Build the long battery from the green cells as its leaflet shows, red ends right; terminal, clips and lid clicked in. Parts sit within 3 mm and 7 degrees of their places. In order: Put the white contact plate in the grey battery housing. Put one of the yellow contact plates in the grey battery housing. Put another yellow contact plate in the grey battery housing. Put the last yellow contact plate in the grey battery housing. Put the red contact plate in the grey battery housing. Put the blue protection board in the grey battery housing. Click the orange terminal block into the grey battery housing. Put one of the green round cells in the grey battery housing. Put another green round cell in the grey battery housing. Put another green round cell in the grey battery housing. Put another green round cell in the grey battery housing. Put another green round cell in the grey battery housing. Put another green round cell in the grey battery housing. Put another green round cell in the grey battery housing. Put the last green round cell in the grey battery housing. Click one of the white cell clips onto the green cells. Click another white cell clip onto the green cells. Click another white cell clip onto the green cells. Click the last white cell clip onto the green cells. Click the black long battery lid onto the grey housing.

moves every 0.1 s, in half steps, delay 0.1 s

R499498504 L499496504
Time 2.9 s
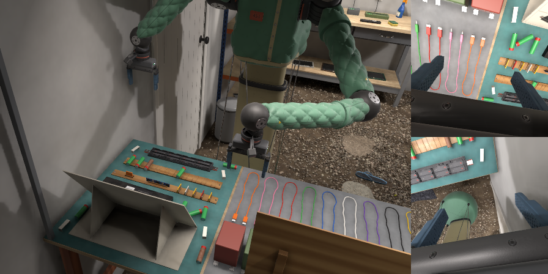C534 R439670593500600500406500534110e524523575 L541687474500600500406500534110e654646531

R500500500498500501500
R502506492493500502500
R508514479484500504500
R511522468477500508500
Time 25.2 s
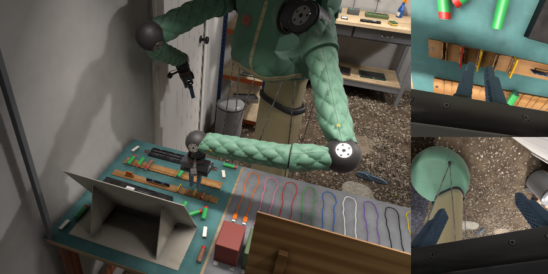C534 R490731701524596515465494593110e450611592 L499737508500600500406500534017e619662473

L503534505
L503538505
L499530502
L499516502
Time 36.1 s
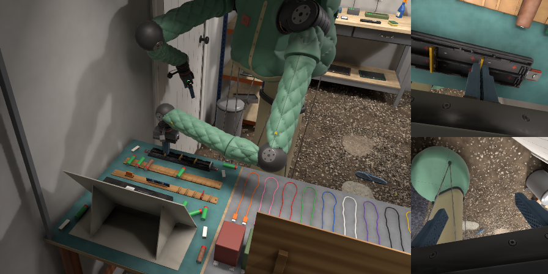C534 R490731702524596515465495593110e450611592 L465745572500600500406500533001e572692505

hold
hold
hold
hold
L501480502
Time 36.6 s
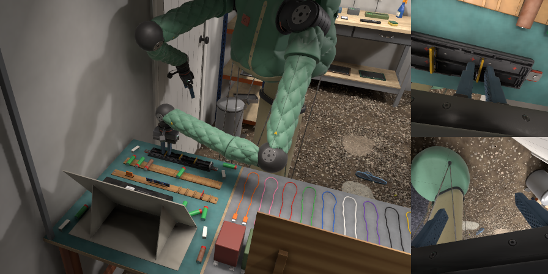C534 R490731701524596515465495593110e450611592 L466746572500600500406500533017e572692505

L505464497
L518454472
L538458444e535470453
L558472412e562462436
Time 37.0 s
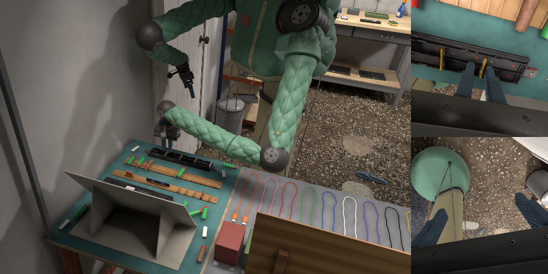C534 R490731702524596515465495593110e451611592 L468739568500600500406500533017e573690503

L569486396e582458431
L576496383e596454432
L576496385e595450438
L574498383e596446440
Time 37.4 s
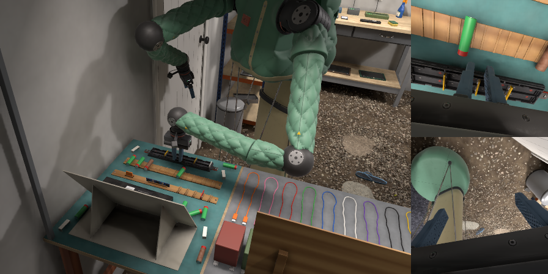C534 R490730701524596515465494593110e450611592 L482737547500600500406500533017e590682489

L574498385e593442446
L571498388e589440453
L571498388500500500500e586436456
L565498401
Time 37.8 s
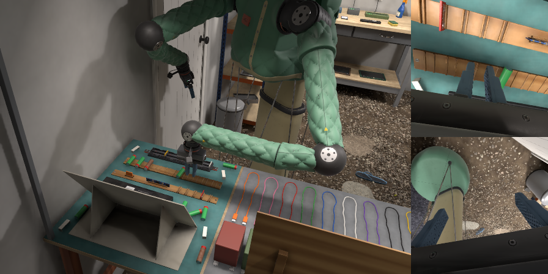C534 R490731701524596515465494593110e450611592 L497737523500600500406500533017e611670477

L555496417
L538496444
L523496467
L512498487
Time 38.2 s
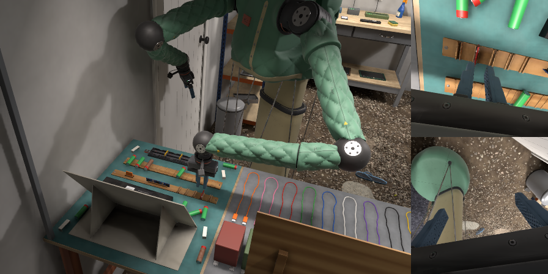C534 R490731701524596515465494593110e450611593 L507737507500600500406500533017e625659471

hold
hold
hold
L501516502
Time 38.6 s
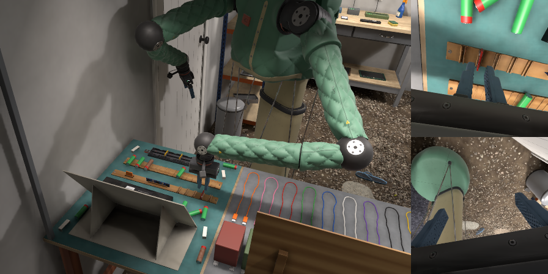C534 R490731701524596515465495593110e450611593 L507737506500600500406500533017e626658471

L500534500
L499540502
L499530502
L501516504
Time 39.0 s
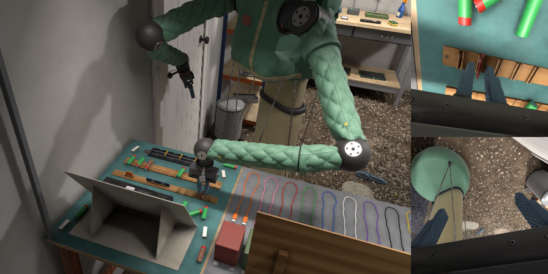C534 R490731701524596515465494593110e450611592 L507744505500600500406500533017e626660472

L501504502
hold
hold
L501496502499500502482
hold
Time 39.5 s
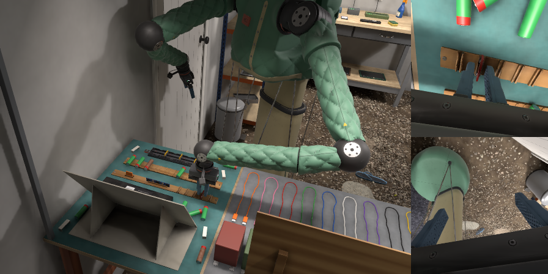C534 R490731701524596515465494593110e450611592 L507745506500600500406500533017e626661473

hold
hold
hold
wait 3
L499482502
